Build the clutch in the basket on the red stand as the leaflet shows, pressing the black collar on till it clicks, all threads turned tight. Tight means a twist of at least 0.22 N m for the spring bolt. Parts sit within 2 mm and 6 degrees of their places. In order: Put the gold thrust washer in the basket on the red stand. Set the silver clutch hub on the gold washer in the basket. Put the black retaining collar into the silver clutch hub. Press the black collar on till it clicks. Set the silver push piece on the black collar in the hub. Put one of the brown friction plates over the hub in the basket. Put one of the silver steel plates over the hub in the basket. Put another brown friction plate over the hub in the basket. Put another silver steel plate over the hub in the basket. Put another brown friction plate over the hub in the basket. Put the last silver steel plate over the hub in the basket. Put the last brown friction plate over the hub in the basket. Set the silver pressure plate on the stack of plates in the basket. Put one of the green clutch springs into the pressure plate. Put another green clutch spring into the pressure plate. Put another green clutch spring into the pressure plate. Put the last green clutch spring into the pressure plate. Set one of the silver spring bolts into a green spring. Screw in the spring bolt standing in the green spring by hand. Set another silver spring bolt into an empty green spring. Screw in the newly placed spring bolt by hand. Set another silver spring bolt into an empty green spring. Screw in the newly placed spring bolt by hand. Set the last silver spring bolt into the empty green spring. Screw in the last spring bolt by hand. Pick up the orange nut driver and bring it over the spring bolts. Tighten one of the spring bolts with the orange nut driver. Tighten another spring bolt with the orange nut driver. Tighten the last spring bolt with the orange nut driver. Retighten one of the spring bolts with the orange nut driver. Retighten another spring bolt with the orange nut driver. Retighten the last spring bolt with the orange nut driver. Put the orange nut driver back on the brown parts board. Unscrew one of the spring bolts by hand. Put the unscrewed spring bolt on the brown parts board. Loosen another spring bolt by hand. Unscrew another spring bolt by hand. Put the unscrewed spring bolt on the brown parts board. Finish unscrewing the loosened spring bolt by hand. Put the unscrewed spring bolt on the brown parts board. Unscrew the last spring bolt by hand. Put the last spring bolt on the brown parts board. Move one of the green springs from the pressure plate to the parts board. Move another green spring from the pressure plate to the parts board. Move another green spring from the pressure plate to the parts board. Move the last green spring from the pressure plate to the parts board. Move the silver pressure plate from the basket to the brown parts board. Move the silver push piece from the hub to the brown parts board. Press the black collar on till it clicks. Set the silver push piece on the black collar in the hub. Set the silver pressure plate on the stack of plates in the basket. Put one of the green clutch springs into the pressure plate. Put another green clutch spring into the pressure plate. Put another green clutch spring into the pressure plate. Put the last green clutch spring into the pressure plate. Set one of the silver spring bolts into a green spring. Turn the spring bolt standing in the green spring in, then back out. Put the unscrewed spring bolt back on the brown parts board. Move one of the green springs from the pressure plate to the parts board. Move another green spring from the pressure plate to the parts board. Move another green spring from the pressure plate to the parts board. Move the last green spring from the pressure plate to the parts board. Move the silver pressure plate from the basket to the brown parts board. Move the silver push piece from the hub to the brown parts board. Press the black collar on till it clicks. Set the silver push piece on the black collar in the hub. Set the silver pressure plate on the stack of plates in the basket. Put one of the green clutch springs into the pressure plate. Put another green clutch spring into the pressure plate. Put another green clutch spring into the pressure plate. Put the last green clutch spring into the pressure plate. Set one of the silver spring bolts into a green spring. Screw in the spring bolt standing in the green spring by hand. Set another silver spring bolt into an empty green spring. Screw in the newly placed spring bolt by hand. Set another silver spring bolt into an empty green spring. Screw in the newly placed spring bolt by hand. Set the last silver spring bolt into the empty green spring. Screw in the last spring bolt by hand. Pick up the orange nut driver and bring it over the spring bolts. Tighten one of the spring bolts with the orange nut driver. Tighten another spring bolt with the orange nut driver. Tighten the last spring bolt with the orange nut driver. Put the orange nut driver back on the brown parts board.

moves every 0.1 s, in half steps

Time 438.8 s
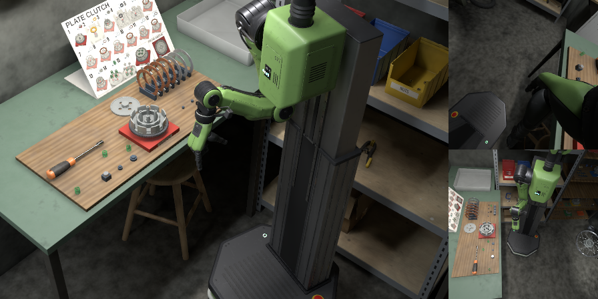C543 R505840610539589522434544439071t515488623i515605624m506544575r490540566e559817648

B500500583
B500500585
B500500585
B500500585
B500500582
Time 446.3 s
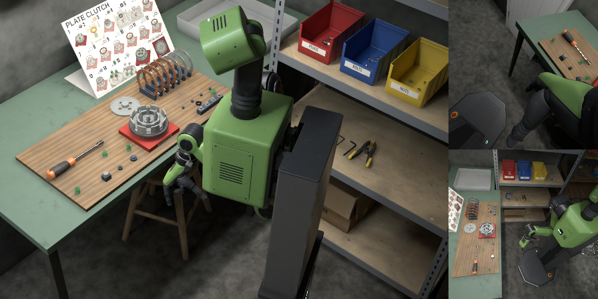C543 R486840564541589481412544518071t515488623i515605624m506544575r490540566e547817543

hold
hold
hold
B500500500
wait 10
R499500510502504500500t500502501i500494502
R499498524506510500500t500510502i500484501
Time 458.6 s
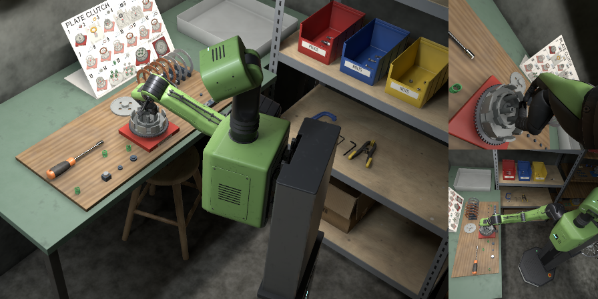C543 R451833659525592529428498569008t518531607i518562608m506545565r490542559e522819613

R500504498502498500500
R500510496502494500500
R500520496502492500500
R500526496502494502500
R500528498502494502500
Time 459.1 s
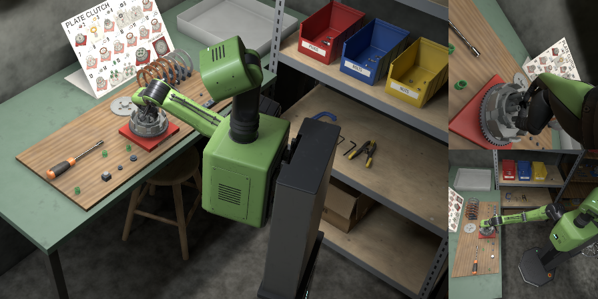C543 R451837658523592531425497566008t518531607i518562608m506545565r490542559e524820612

R500526500
R500522500500496500500
R500514500
R500510498
R500508498
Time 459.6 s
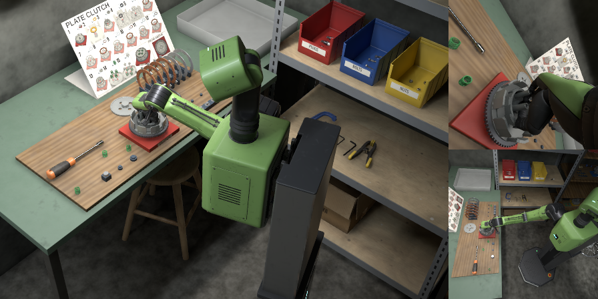C543 R451841658522592532423496564008t518531606i518563608m506545565r490542559e527822610

hold
hold
hold
hold
R500500500
hold
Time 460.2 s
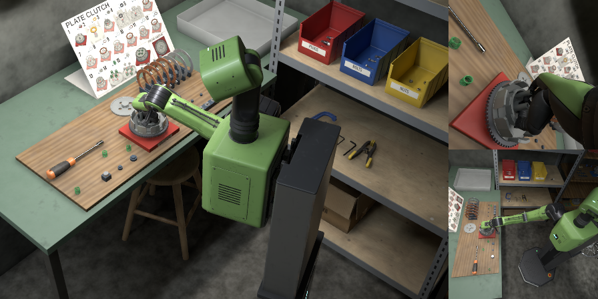C543 R451842658522592532423496564008t517531606i518563608m506545565r490542559e527822610

hold
Rt500501499i500498499
Rt500501500i500499500
Rt500498500i500502500
Rt500497500i500503500
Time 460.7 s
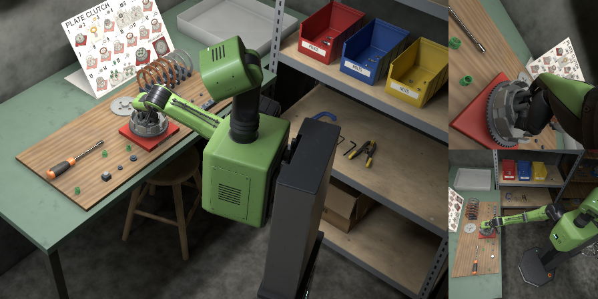C543 R451842658522592532423496564008t517531606i518563608m506545565r490542559e527822610

Rt500496500i500504500
hold
Rt500497501
hold
R500496500
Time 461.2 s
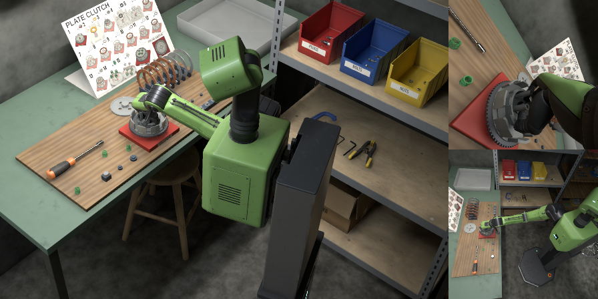C543 R451841658522592532423496564014t517527606i518567608m506545565r490542559e527822610

R500486500500502500500
R500472500500504500500
R500462500500506500500t500500499m500499504r500499503
R500456500500506500500t500501500m500500506r500499505
R500456500500506500500t500501500m500499507r500499505
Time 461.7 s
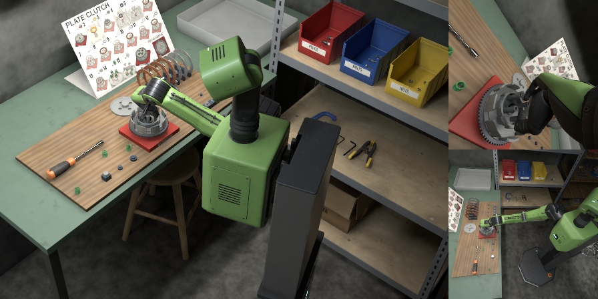C543 R451833658524592531426497567014t517526607i518567608m506544570r490541563e524820612

R500460500500504500500m500500505r500499504
R500466500500504500500
R500476500
R500488500m500500501r500500501
hold
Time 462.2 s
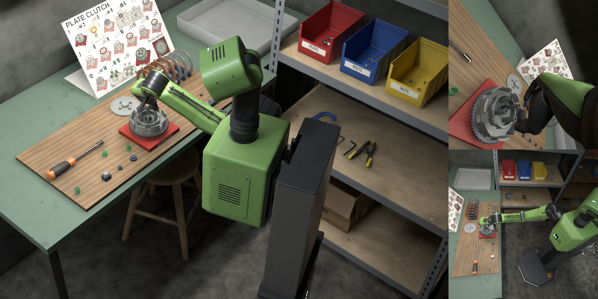C543 R451827658524592530427496569013t517527607i518567608m506544574r490540566e521818614

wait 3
R497498488500496500500
R494494470498492500500
R489490443498486502500
R486488421496480502500
R485486403494474504500
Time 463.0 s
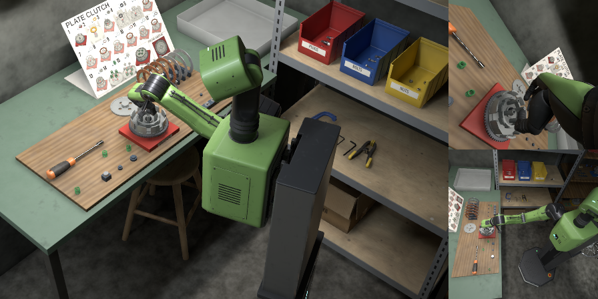C543 R449826648520593531421496562013t517527607i518567608m506544574r490540566e519821610

R484482395494470504500
R486480393494470504500
R488480393492470506500
R490482390492468506500
R492480390492468506500
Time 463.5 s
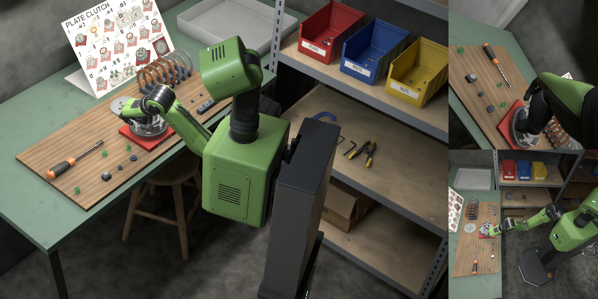C543 R446821621507595530408494538013t517527607i518567608m506544574r490540566e514829594

R494478390490468507500
R496484394488470507500
R509508411486476501500
R522536431486486493500
R535558446483494485500
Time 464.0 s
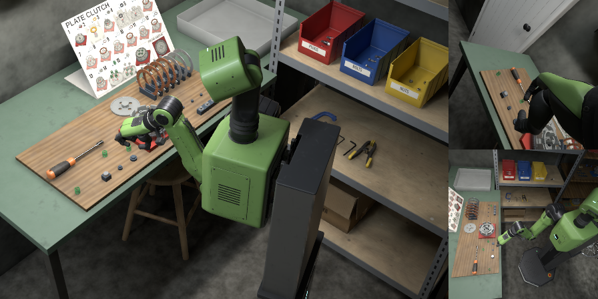C543 R447821597499598522402495518013t517527607i518567608m506544574r490540566e510834573

R543570453481500481500
R550572455481504479500
R554570455481504481500
R556566455483504481500
R558564455483504479500
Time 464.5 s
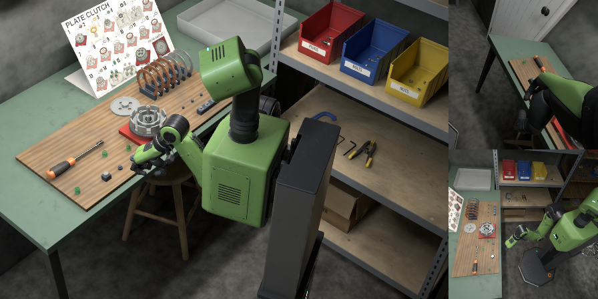C543 R460839584516599506403514518013t517527607i518567608m506544574r490540566e525837561

R561560452483504479500
R563556450483504479500
R565552450483504479500
R567548450483506479500
R567544452483506479500
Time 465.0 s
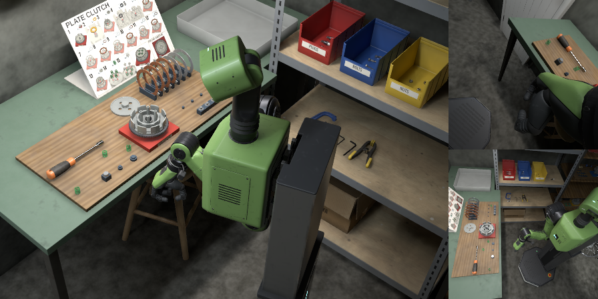C543 R478853571534594490408535518013t517527607i518567608m506544574r490540566e540837549

R558534459487506483500
R535520476491502490500
R512506491
hold
hold
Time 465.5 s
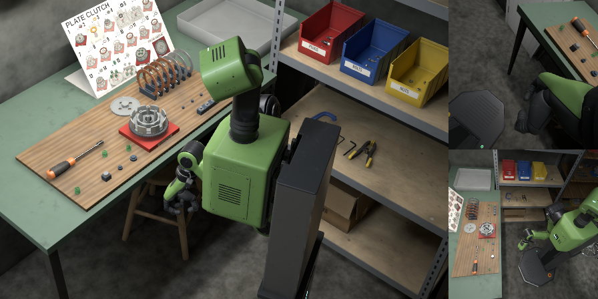C543 R486857565541590483412543518013t517527607i518567608m506544574r490540566e547835544

hold
hold
Rt500499501i499501502
Rt501494508i498509510
Rt502480516i497523516
Rt501470516i498531513
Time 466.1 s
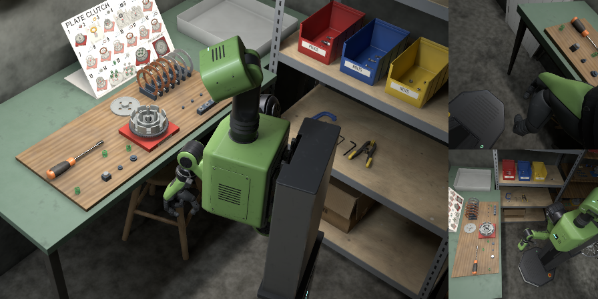C543 R486857566541590483412543518035t519514620i515584623m506544574r490540566e547835544

Rt498469508i500524505
Rt497481501i501515499
Rt497491498
hold
hold
hold
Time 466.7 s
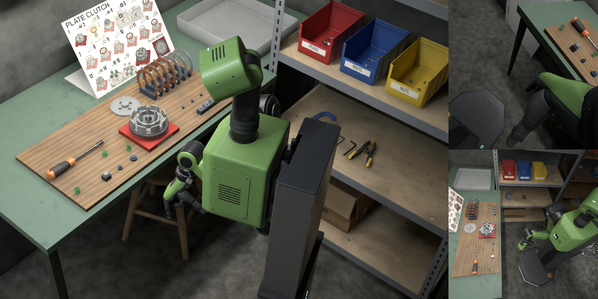C543 R486857566540590483412543518071t515488623i515606624m506544574r490540566e547835544

R500496500
R500484500e498486500
R500466500e498468500
R500452500e498456502
R500446500e494456502
